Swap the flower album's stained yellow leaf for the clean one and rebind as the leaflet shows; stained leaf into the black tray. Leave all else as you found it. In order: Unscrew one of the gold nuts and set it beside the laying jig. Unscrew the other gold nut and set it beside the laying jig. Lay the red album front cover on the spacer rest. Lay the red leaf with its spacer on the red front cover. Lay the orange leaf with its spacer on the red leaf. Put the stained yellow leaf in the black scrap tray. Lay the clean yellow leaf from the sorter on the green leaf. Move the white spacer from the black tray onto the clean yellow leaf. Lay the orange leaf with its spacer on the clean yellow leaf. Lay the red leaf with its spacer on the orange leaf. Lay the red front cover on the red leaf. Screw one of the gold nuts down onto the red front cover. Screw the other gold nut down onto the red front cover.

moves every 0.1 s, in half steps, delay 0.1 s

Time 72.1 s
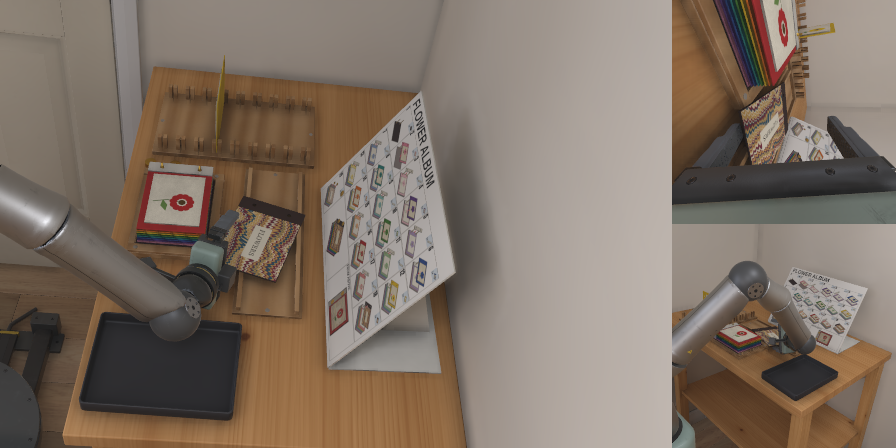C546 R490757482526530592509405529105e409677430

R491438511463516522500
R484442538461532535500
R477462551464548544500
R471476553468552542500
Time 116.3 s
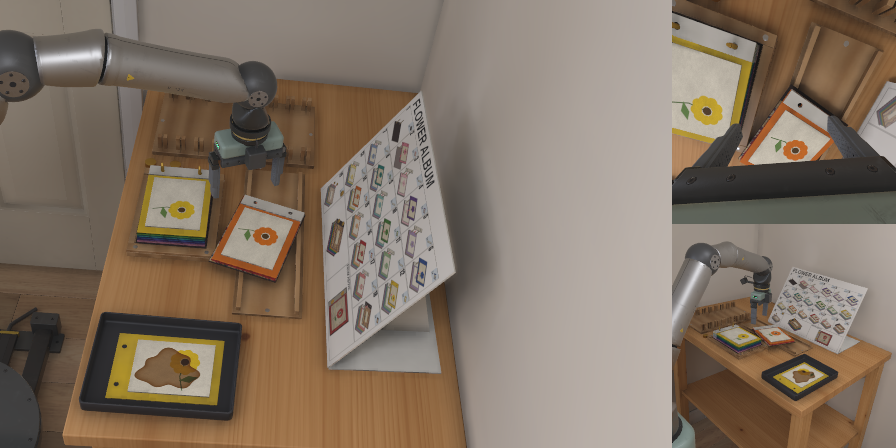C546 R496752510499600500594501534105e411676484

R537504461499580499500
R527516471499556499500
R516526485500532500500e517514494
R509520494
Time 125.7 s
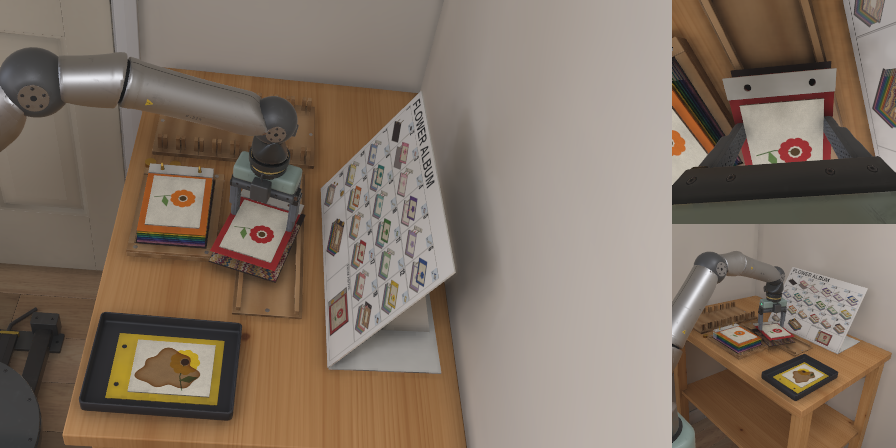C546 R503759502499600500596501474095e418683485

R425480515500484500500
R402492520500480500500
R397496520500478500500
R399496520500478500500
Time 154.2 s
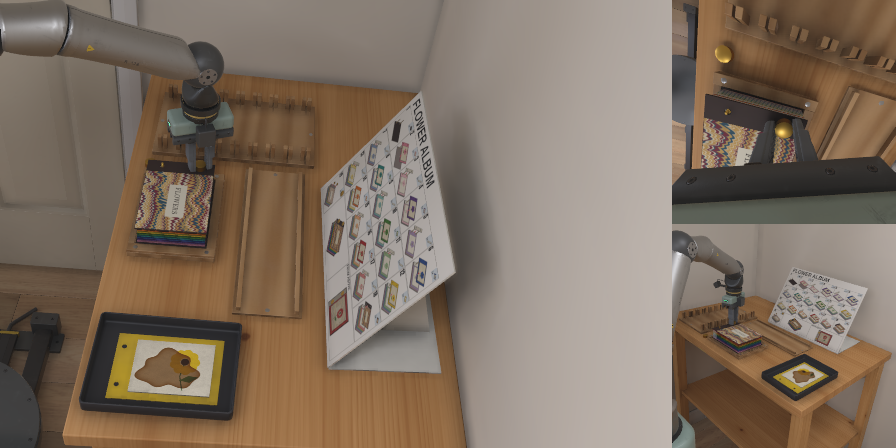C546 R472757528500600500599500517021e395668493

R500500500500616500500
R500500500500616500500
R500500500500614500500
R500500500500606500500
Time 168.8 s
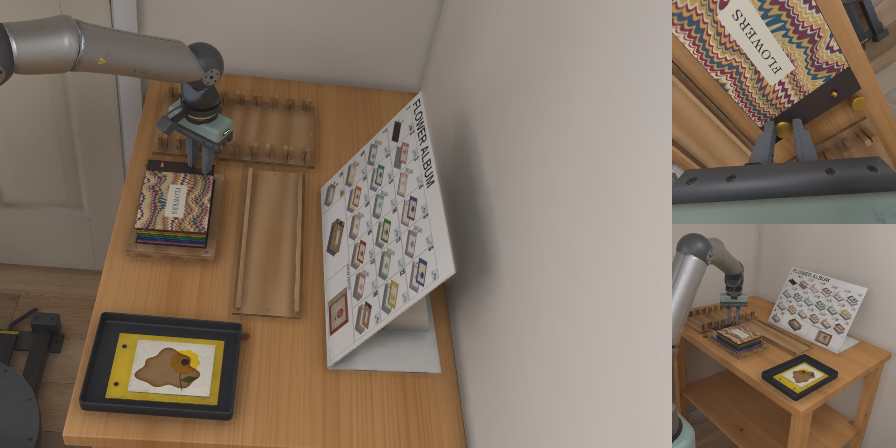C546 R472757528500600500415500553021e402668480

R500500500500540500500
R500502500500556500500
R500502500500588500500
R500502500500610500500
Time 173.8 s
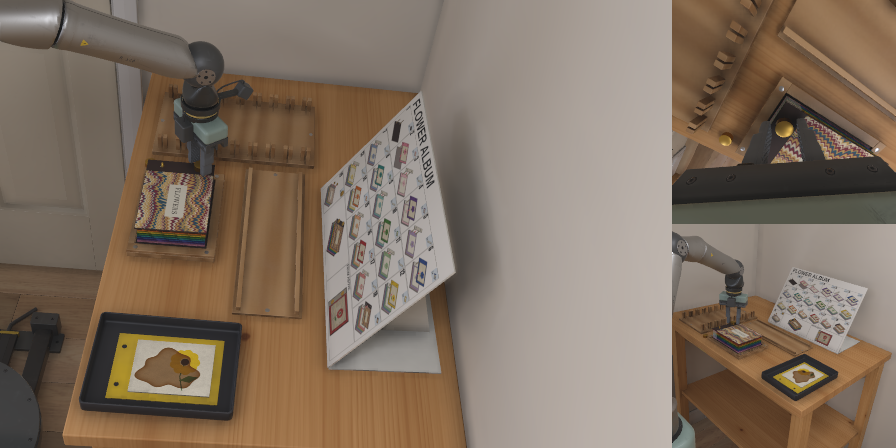C546 R472755529500600500565500424031e391668497

R482486510500416500500
R477494511500400500500
R477498511500394500500
R476500513500392500500
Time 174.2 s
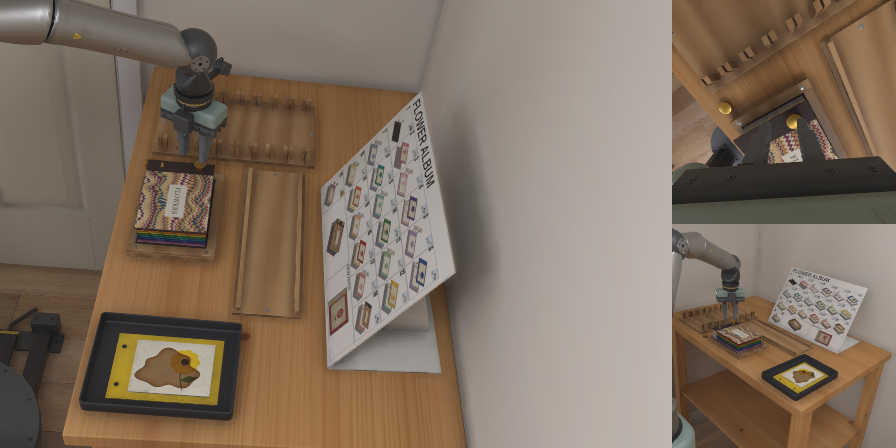C546 R468752531500600500598500478031e390666493

R476502513500390500500
R476500513500390500500
R476500513500392500500
R476500513500392500500
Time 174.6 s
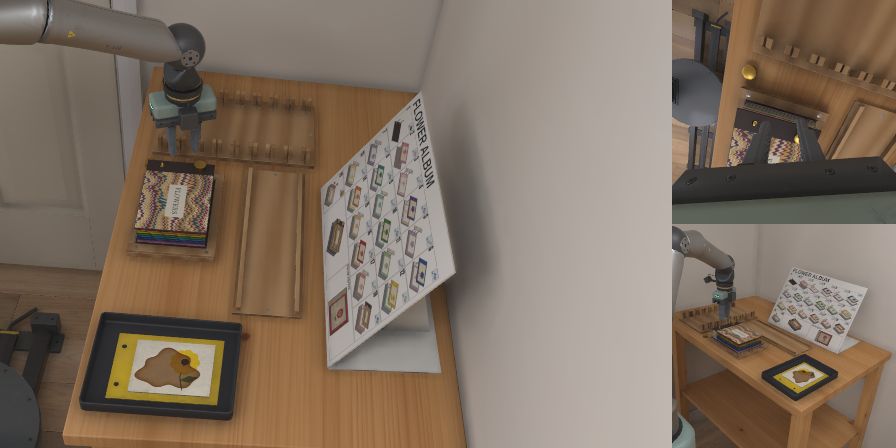C546 R463752533500600500587500549031e389664490

R476500513500390500500
R476500513499390501500
R476500513499390501500
R476500513500392500500
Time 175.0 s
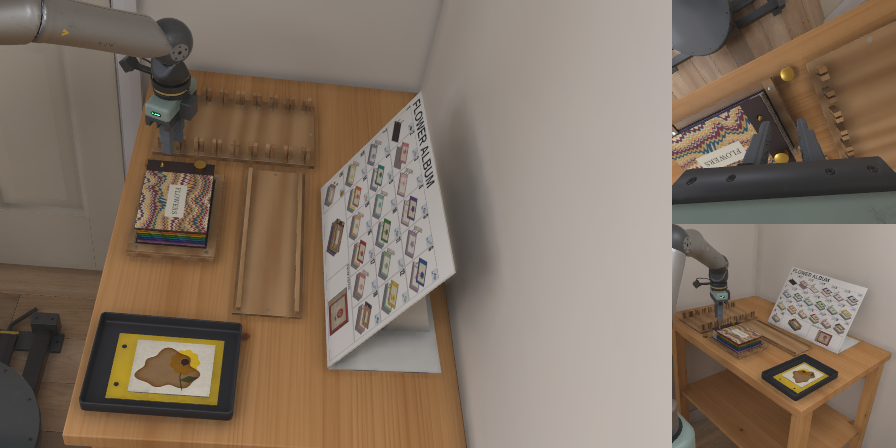C546 R458752536500600500522500597031e388663486

R476500513500392500500
R476500513500390500500
R476500513500390500500
R476502513500394500500
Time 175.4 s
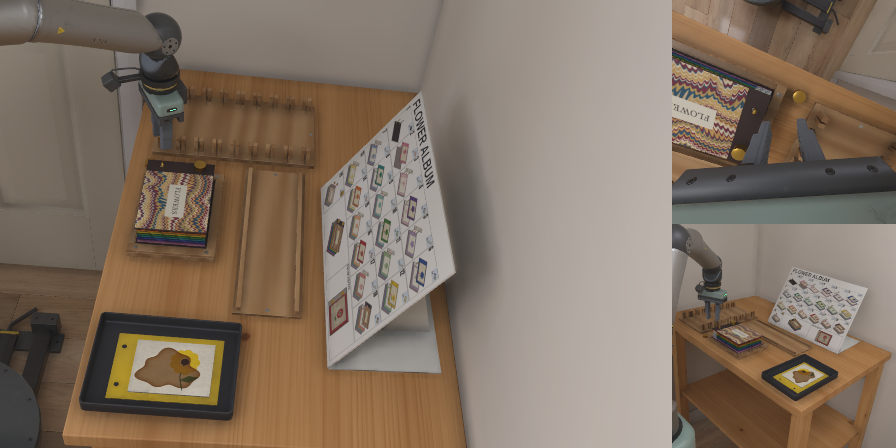C546 R452752539500600500434500575031e388662483

R479508513500398500500
R480518511501406501500
R483530508499422501500
R490546504500452500500
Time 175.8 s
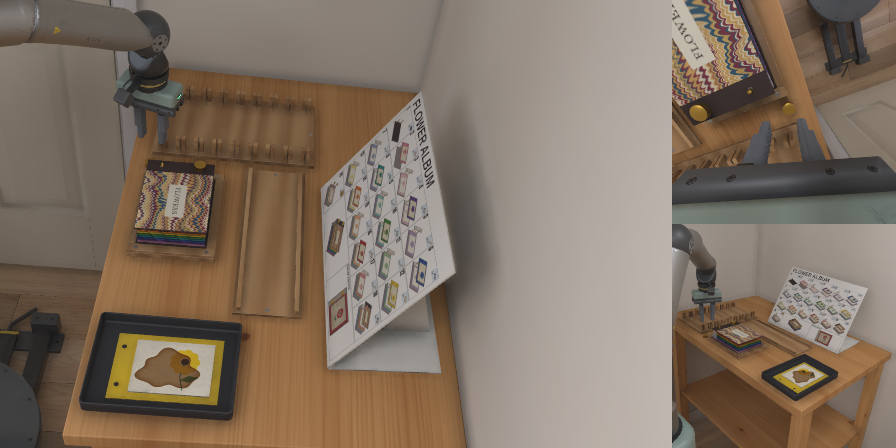C546 R447754541500600500402500518031e389662481

R496552504500482500500
R500536500500496500500
hold
hold
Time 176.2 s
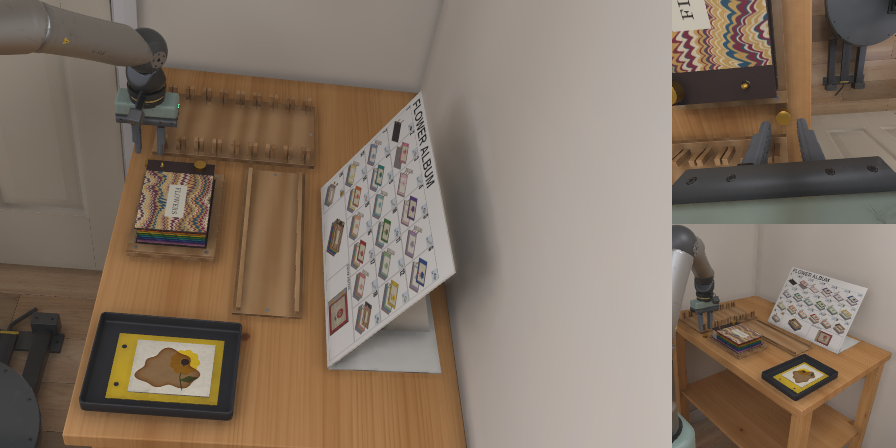C546 R446763542500600500400500496031e392663482

hold
hold
R500522500
R500542503
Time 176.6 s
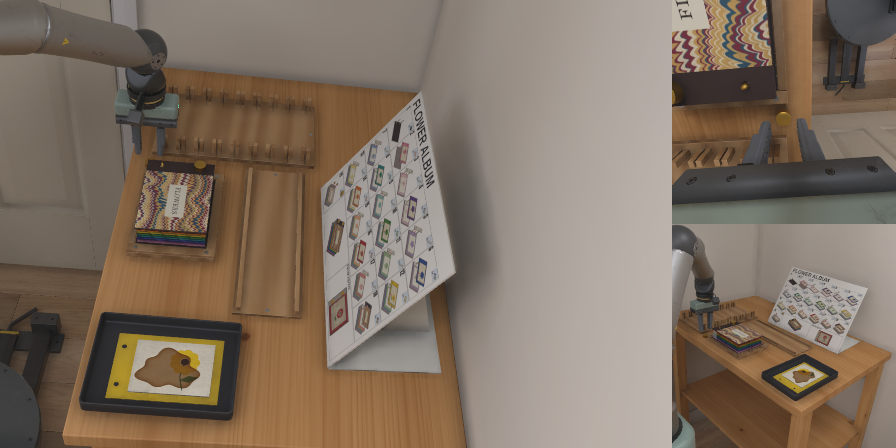C546 R446764542500600500400500496031e392663482

R500542503
R500530500
R501516499
hold
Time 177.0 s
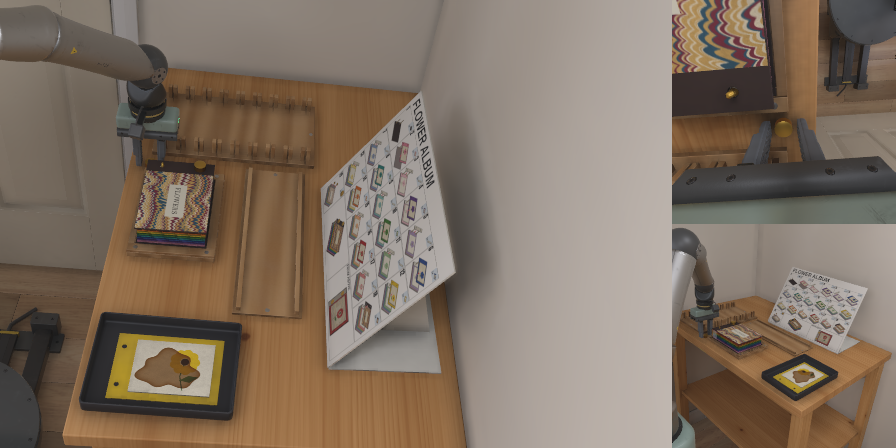C546 R446772542500600500400500496031e395665484

hold
R500500500500500500469
hold
hold
hold
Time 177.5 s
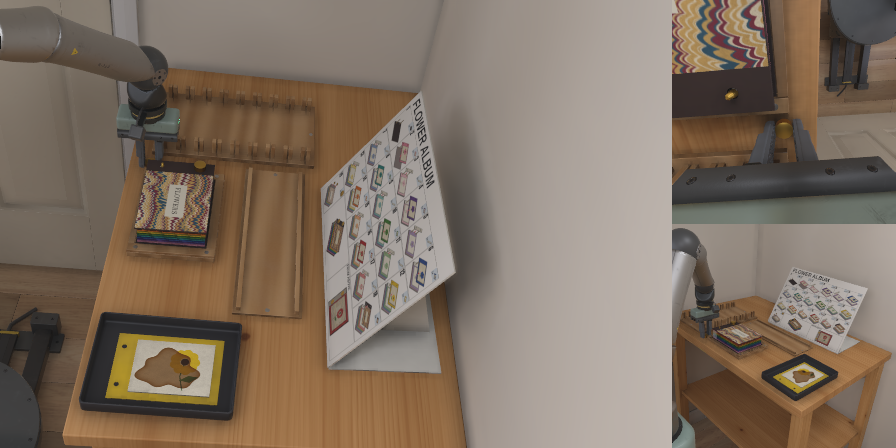C546 R446772542500600500400500496021e395666484

R500496500500496500500
R500472500500470500500
R500442500500440500500
R500420497500414500500
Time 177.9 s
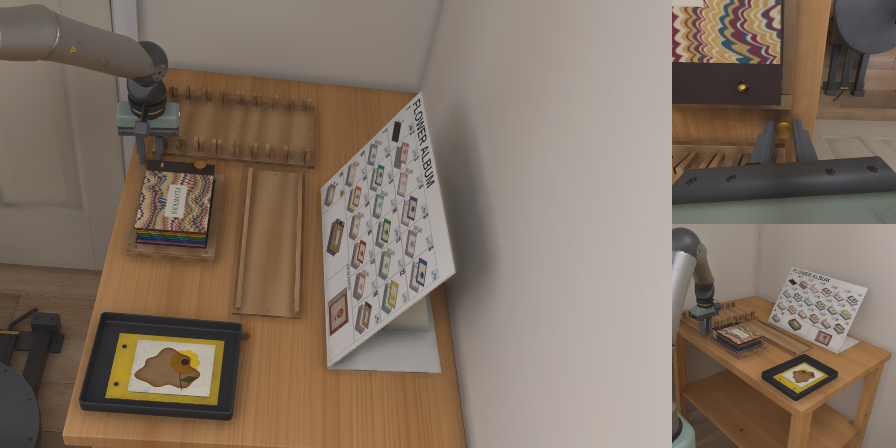C546 R446768542500600500402500480021e395665483

R501418493500396500500
R506444480500388500500
R510476468500386500500
R512496458500386500500
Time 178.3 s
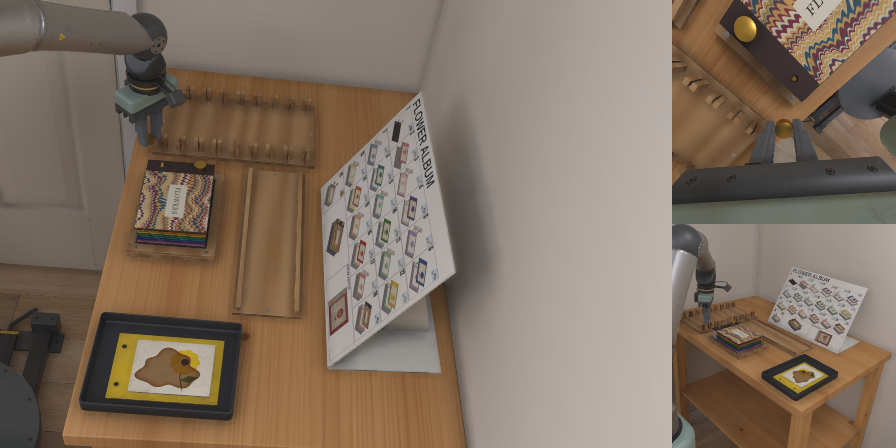C546 R447754539500600500445500417021e392662476

R513502453500384500500
R515502455500384500500
R513504456500390500500
R509504469500416500500e500498480
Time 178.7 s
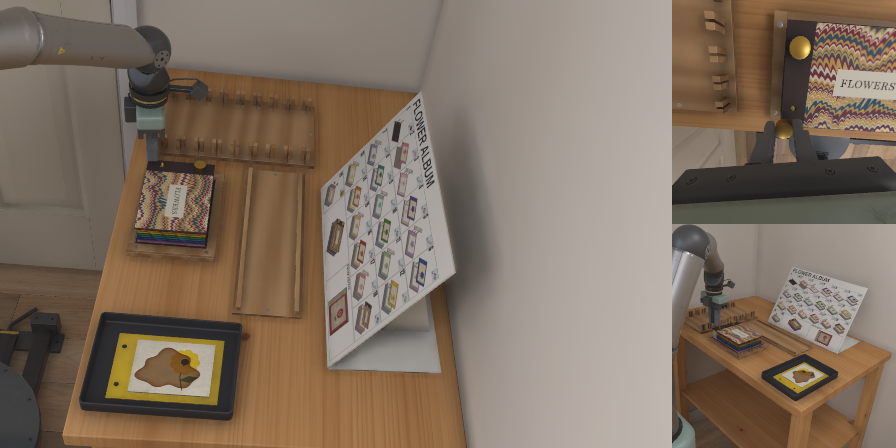C546 R450754528500600500538500407021e393661467

R506504483500444500500
R502506490500456500500e513506482
R502506490500462500500e534516458
R503502494500478500500e529514463
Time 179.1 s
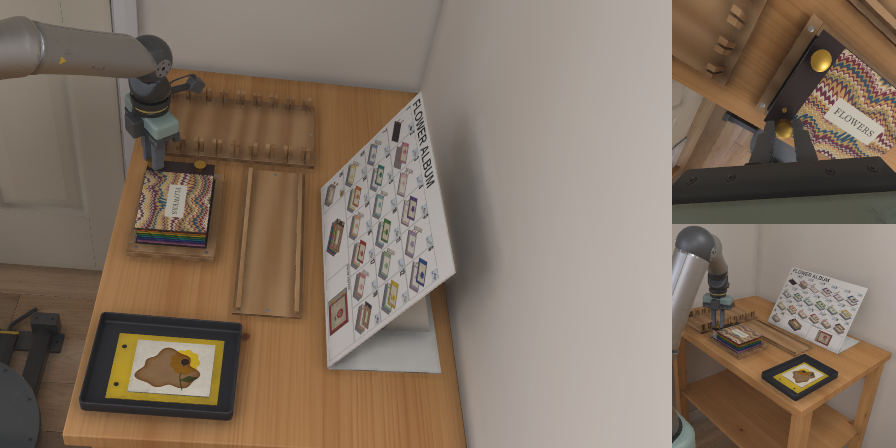C546 R451755525500600500569500428021e396663461

hold
hold
R500500500500500500500
hold
hold
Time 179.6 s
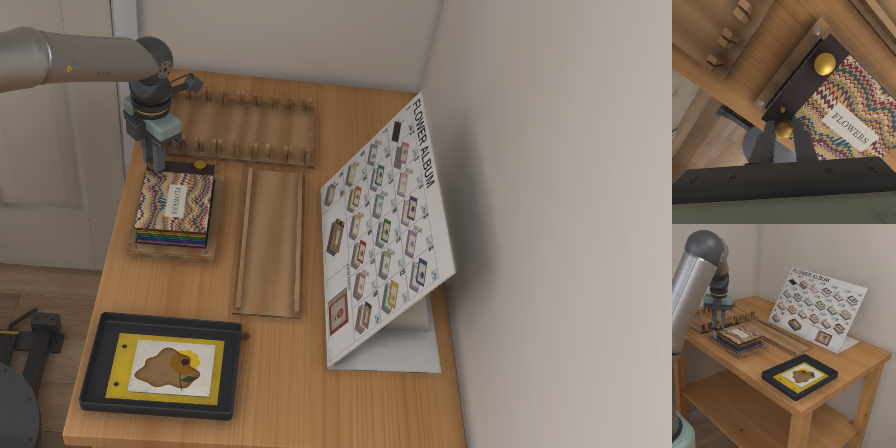C546 R451755525500600500571500430021e398663460

R508500509
R515502516e528516500
R517504517e533520496
R514506511e527516496
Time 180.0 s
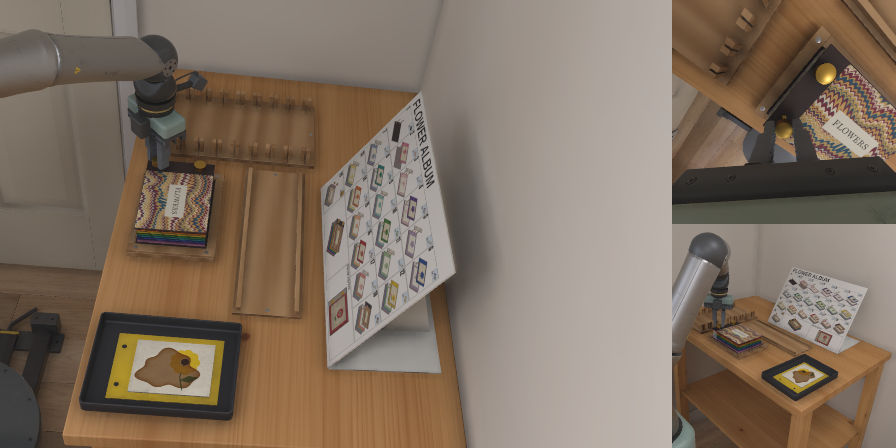C546 R454755527500600500571500430021e401665460

R507508507e518512496
R501508501e513508493
R500506500
hold
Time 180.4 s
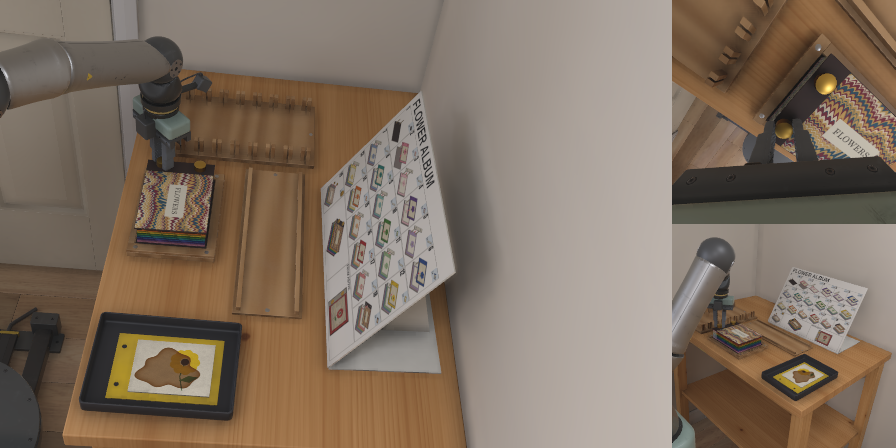C546 R455757528500600500571500430021e405668459

hold
R500502500500548500500
R500502500500596500500
R500502500500614500500
R500502500500616500500
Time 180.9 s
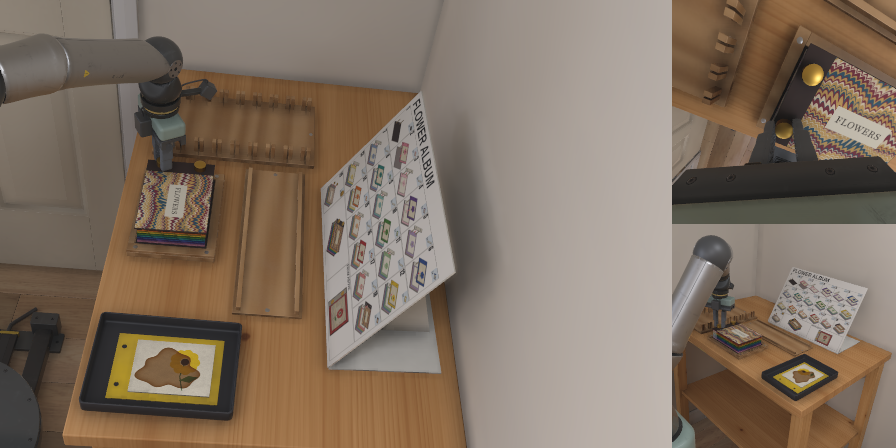C546 R455757528500600500532500405021e402666463

R500502500500614500500
R500502500500614500500
R500502500500616500500
R500502500500614500500
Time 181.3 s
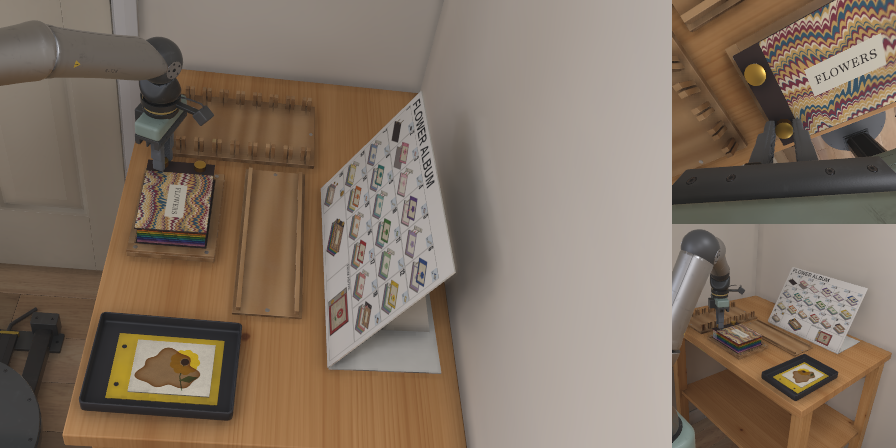C546 R455757528500600500457500409021e398664467

R500502500500614500500
R500502500500614500500
R499502501500616500500
R499502501500616500500
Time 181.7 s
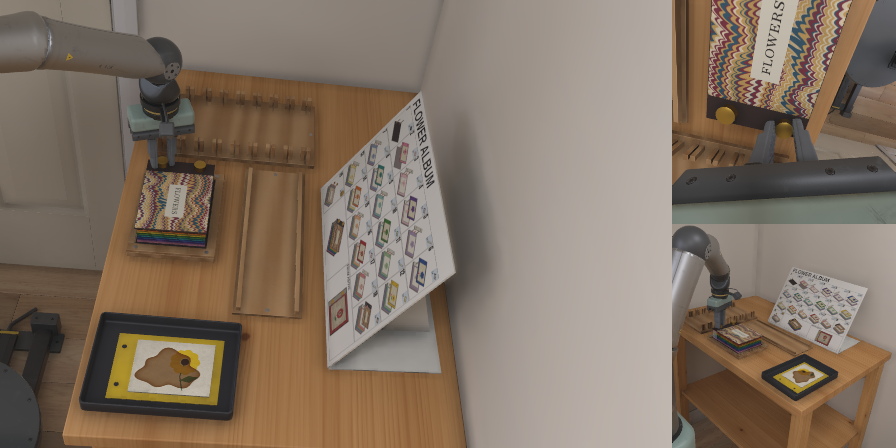C546 R455757528500600500401500485021e393662472

R499502501501614501500
R499502501501614501500
R499502501500614500500
R499502501499614501500
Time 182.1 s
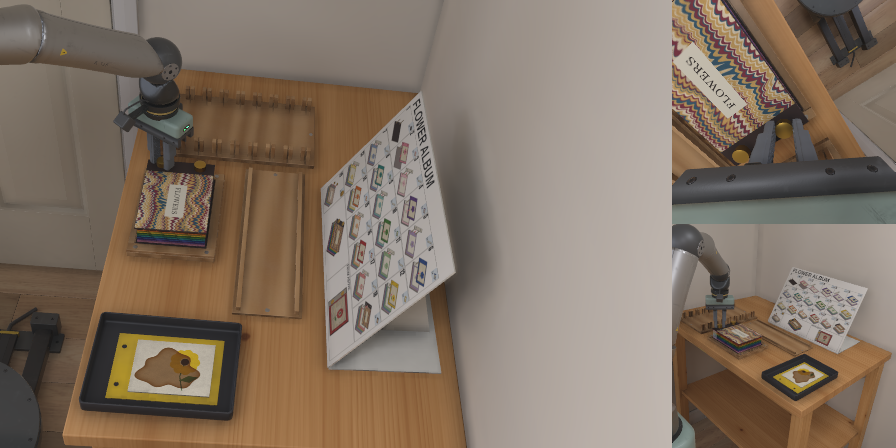C546 R455757528500600500425500567021e390661476

R499502501500614503500
R500502500501616501500
R500502500500614500500
R501502501500614500500
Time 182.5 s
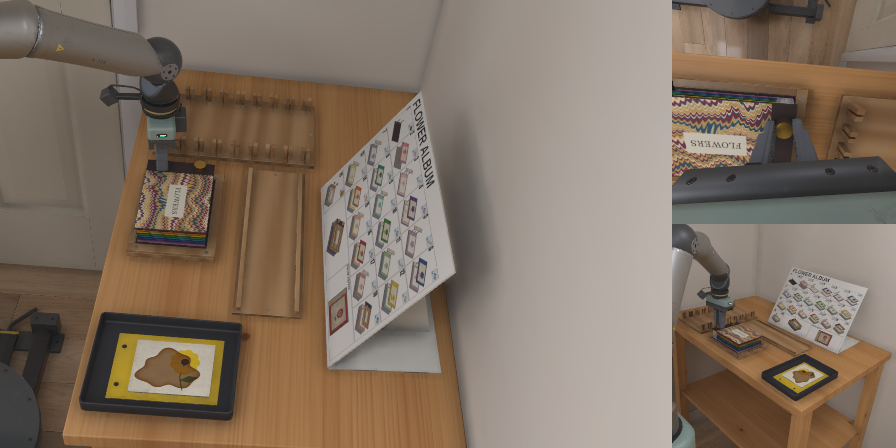C546 R454757528500600500503500600021e388661479

R501502501500614500500
R501502501500614500500
R501502501500616500500
R500502500500616500500
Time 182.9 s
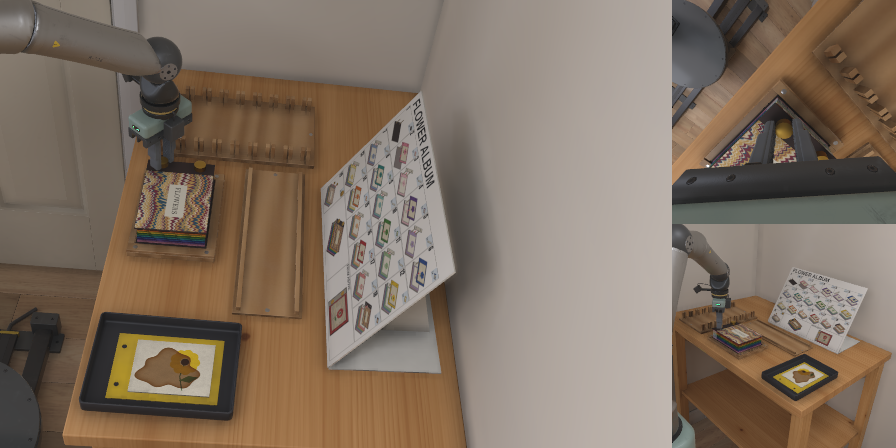C546 R455757528500600500571500570021e387661481

R500502500500614500500
R500502500500614500500
R500502500499614501500
R500502500500608503500
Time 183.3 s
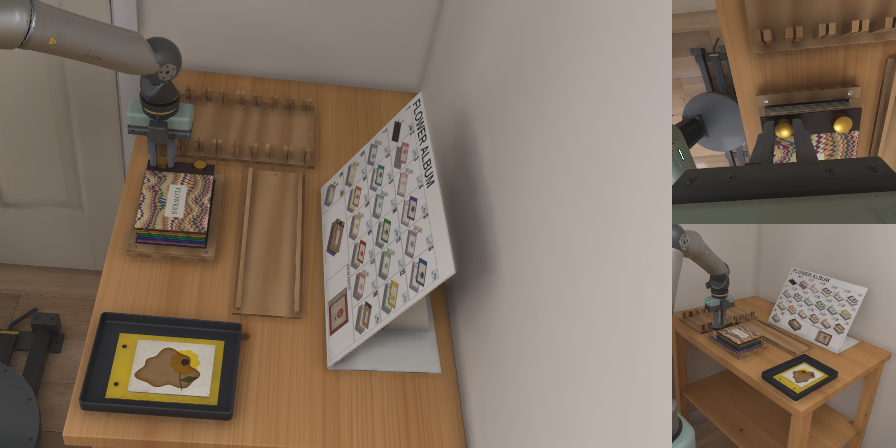C546 R455757528500600500600500491021e385661484

R500502500500580500500
R500502500500550500500
R500502500500536500500
R500502500500534500500
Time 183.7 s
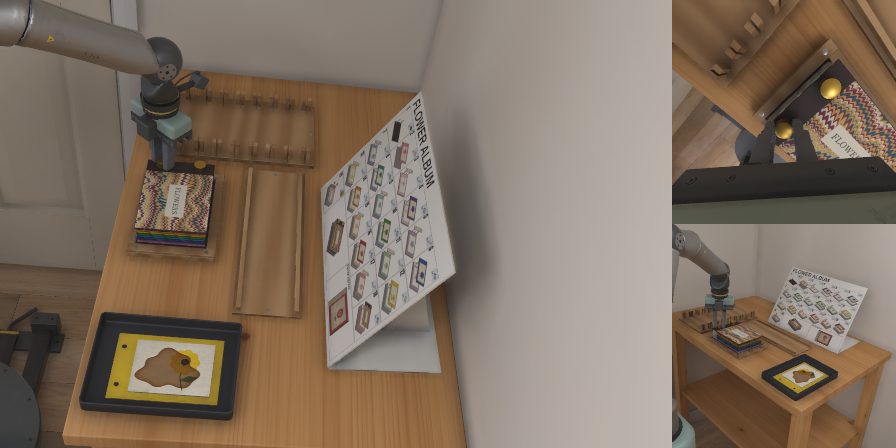C546 R455757528500600500576500435021e384661486

R500502500500532500500
R500502500500532500500e484506530
R500502500500530500500e473510552
R500502500500516500500
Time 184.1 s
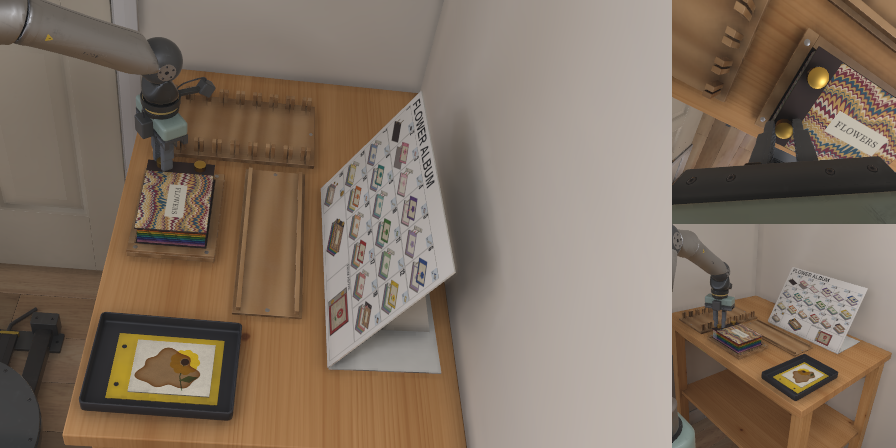C546 R455757528500600500556500417021e382661489

R500502500500504500500
hold
hold
R500502500500500500510
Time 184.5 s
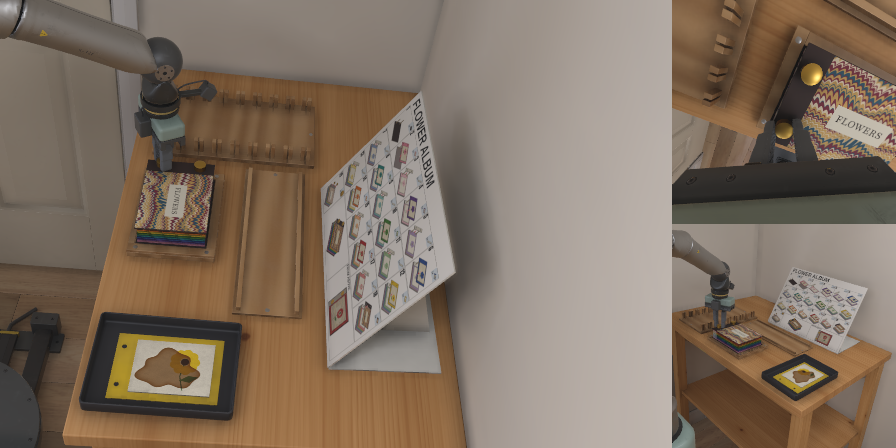C546 R455757528500600500550500413021e379662493

hold
hold
hold
R500500500500488500500
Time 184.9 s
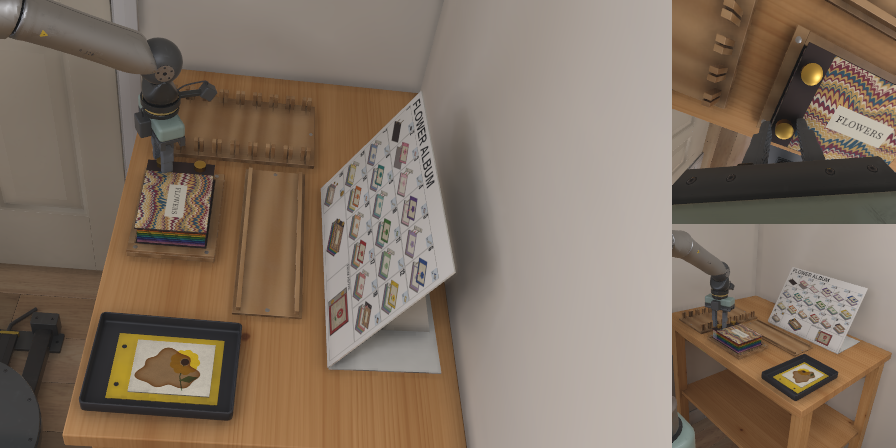C546 R455757528500600500550500413031e379662494

R500500500500446500500
R500498500500404500500
R500498500500388500500
R499500501500386500500
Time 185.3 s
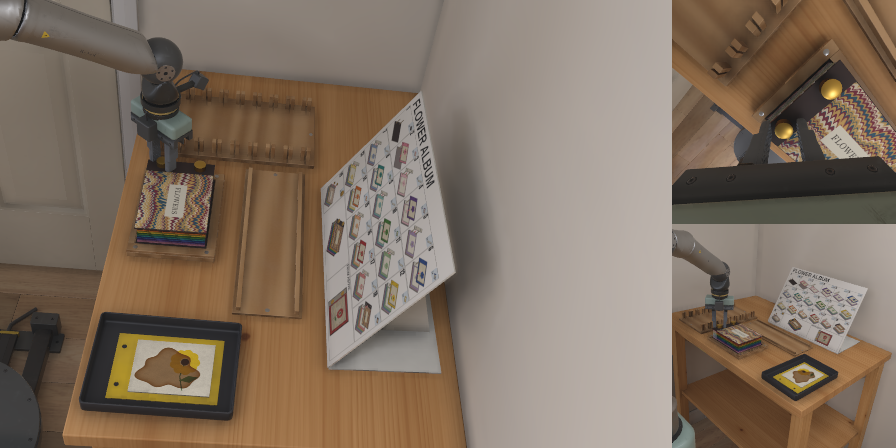C546 R455757528500600500585500447031e380662492

R500500500500386500500
R500500500500386500500
R500500500500384500500
R499500499500384500500
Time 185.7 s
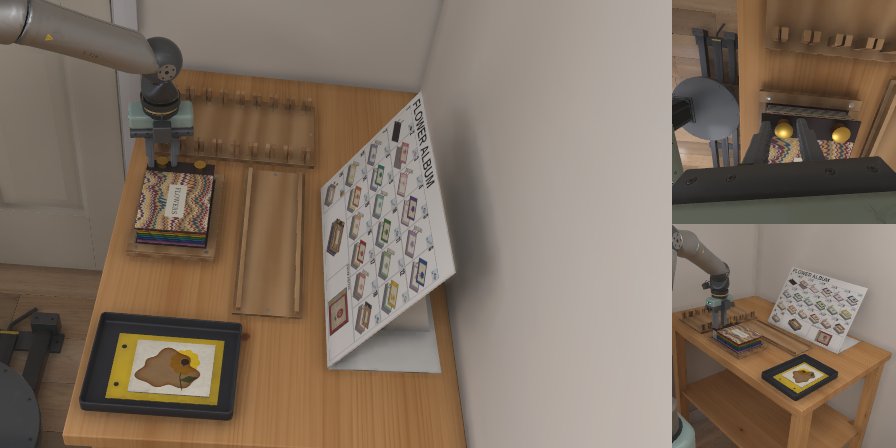C546 R455757528500600500595500531031e383661488

R499500499501386501500
R500500500501386501500e506498492
R500500500501386499500
R500500500501386499500
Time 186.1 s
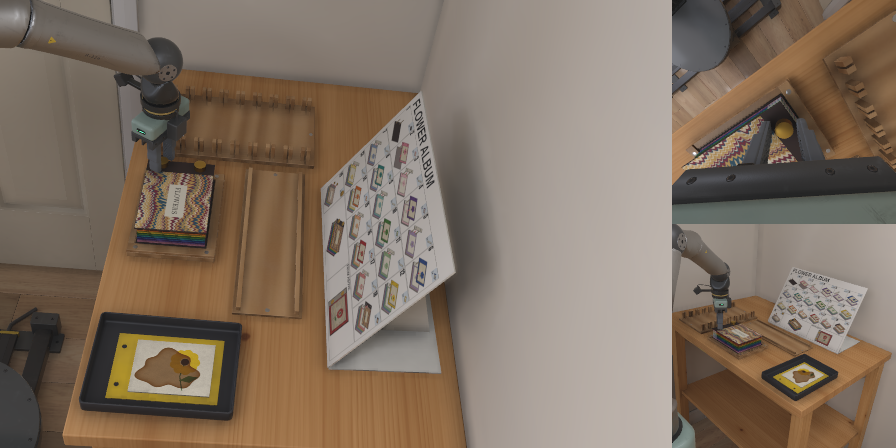C546 R455757528500600500537500593031e384661485

R501500499500386500500
R500500500500386500500
R500500500500386500500
R501500499500384500500
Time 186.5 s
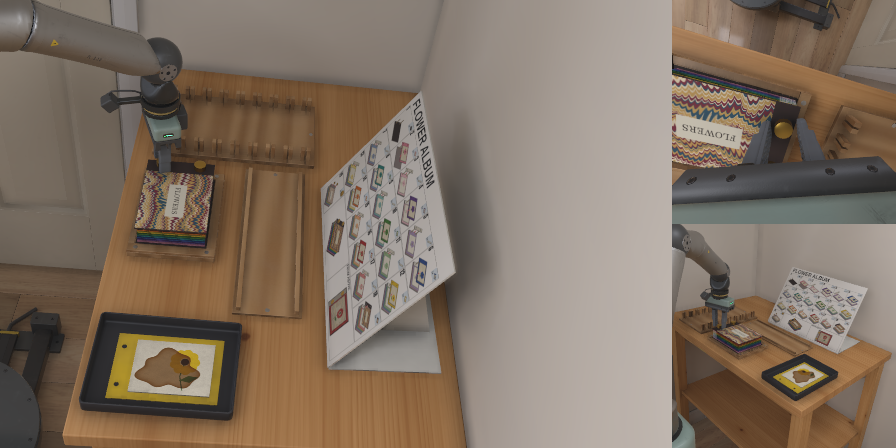C546 R455757528500600501453499588031e386661482

R500502500500384500500
R500500500500386500500
R500500500501386499500
R500500500501386499500
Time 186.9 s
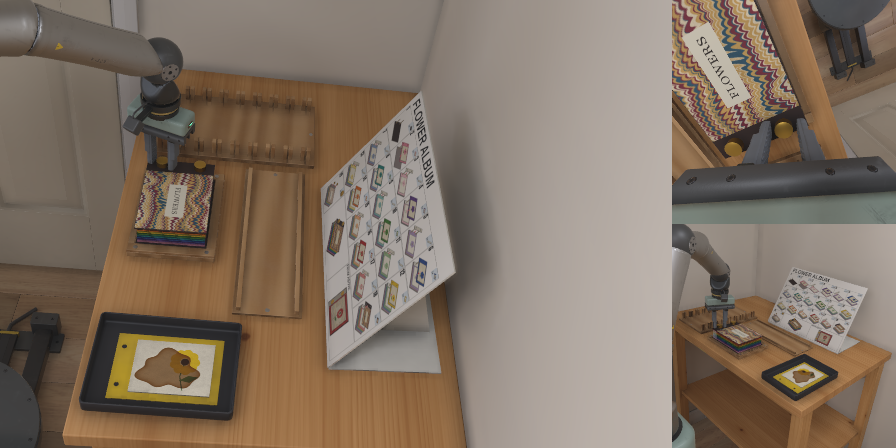C546 R455757528499600500400499510031e389661478

R500500500499386499500
R500500500500386500500
R500500500500386500500
R500500500500386500500
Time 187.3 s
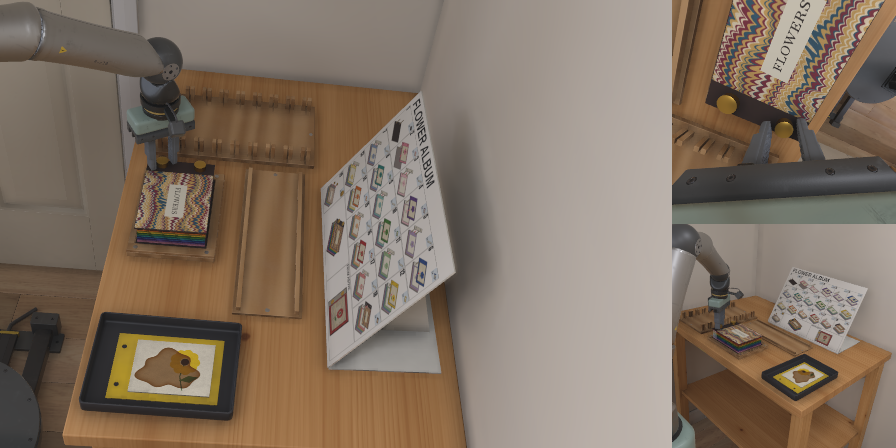C546 R455757528500600500421500438031e391661476

R500500500500386500500
R501500499501386499500
R500500500501384499500e507504487
R500500500500392500500
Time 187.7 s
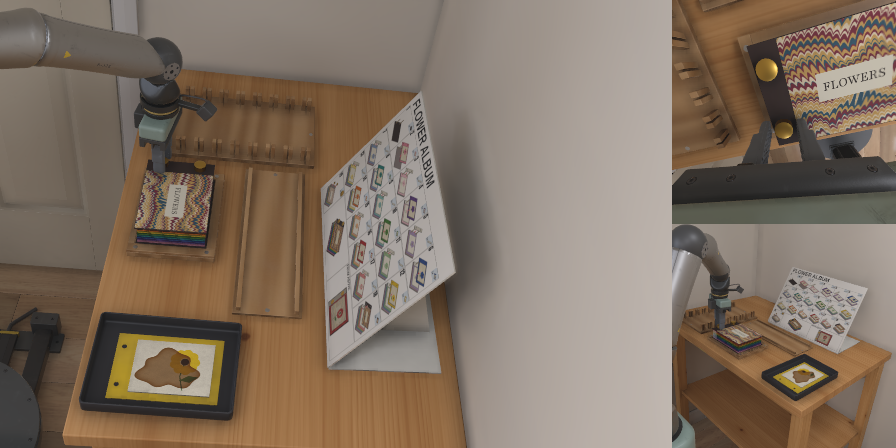C546 R455757528500600500497500400031e393662472

R499500501500418500500
R500500500500442500500
R500500500500454500500
R500502500500456500500e520506480
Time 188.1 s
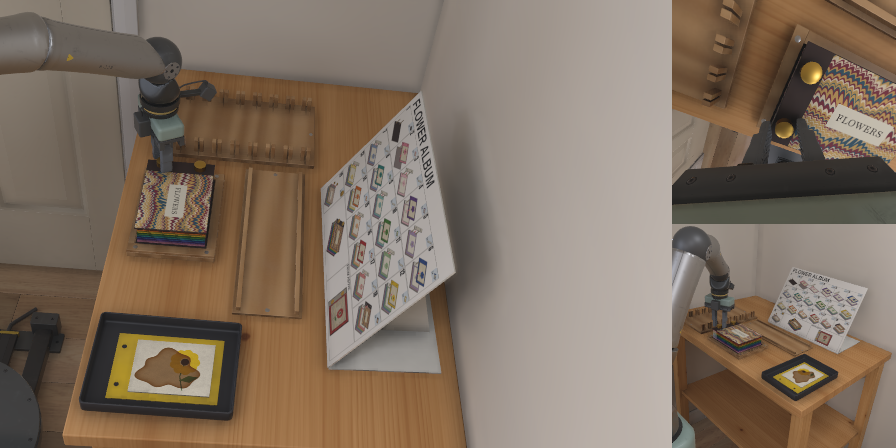C546 R455757528500600500553500415031e395663470

R500502500500458500500e541518454
R501500499500476500500
Re514508483
hold
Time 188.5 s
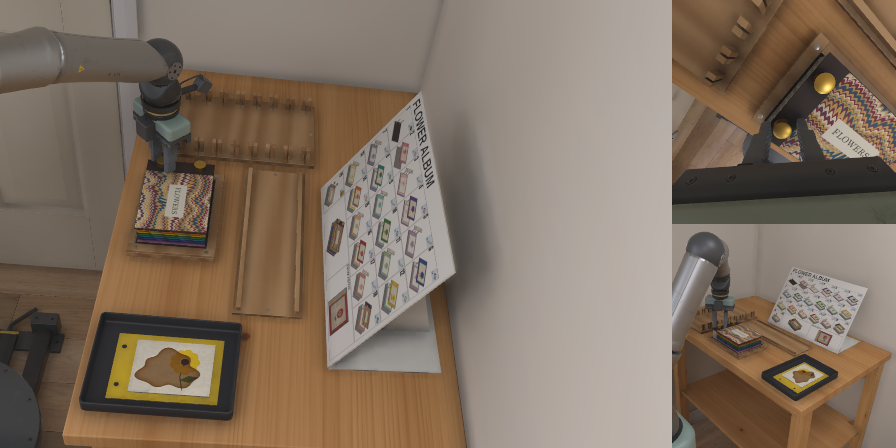C546 R455757528500600500571500430031e400665464

hold
R499500501500500500469
hold
hold
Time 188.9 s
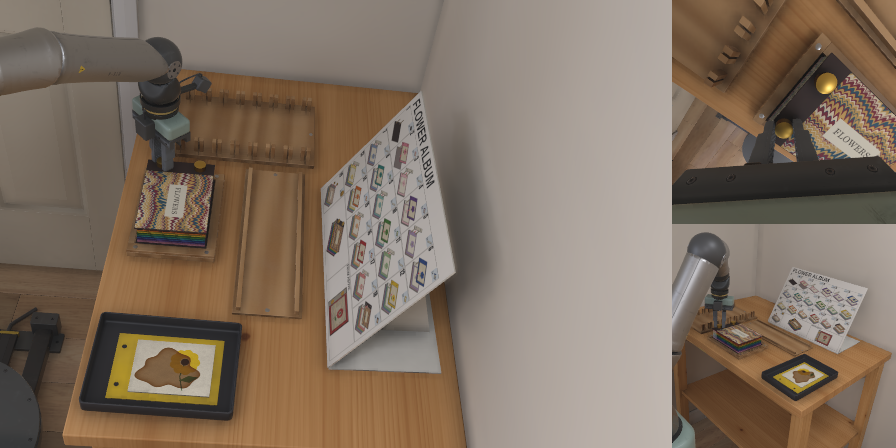C546 R455757528500600500571500430021e401665463

hold
R500500500500508500500
R500500500500548500500
R500500500500592500500
R500500500500610500500
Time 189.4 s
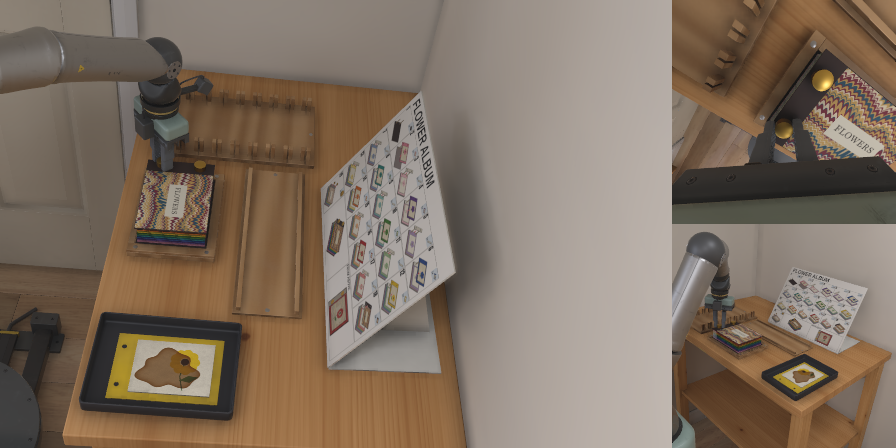C546 R455757528500600500559500419021e400665464

R500500500500614500500
R500500500500614500500
R500500500500614500500
R500500500500616500500
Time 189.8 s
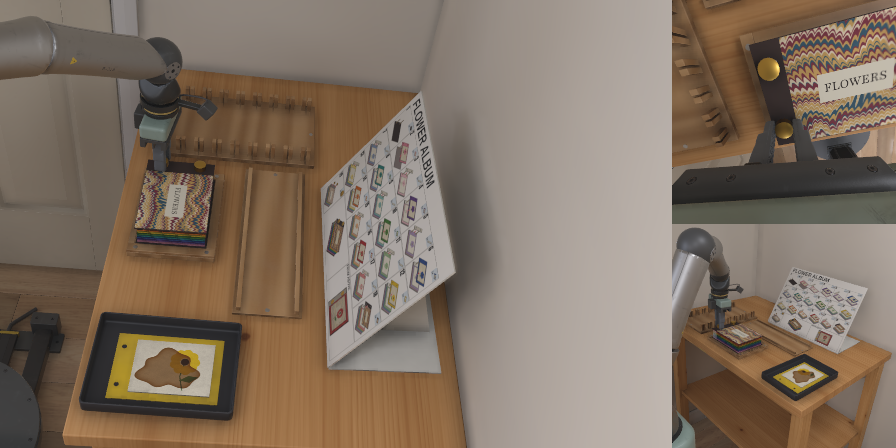C546 R455757528500600500468500405021e395663470

R500500500500616500500
R500500500500614500500
R500500500500614500500
R500500500500614500500
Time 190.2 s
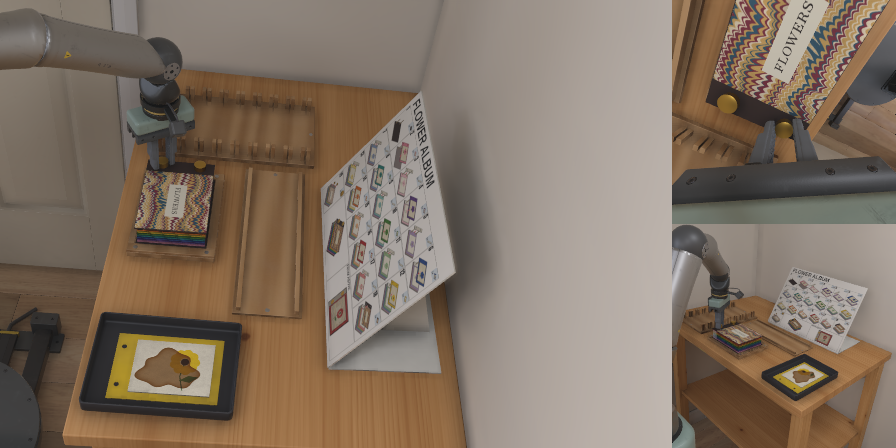C546 R455757528500600500407500464021e392662474

R500500500500614500500
R500500500500614500500
R500500500500614500500
R500500500500614500500
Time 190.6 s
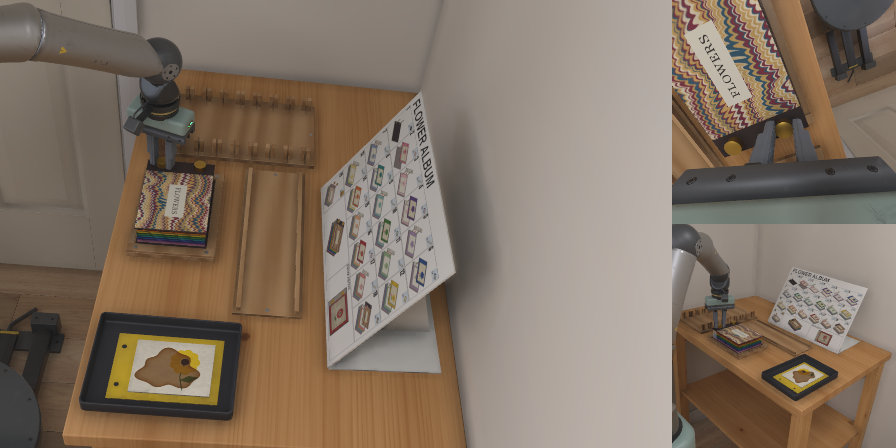C546 R455757528500600500413500548021e390661477

R500500500500616500500
R500500500500616500500
R500500500500614500500
R500500500500614500500
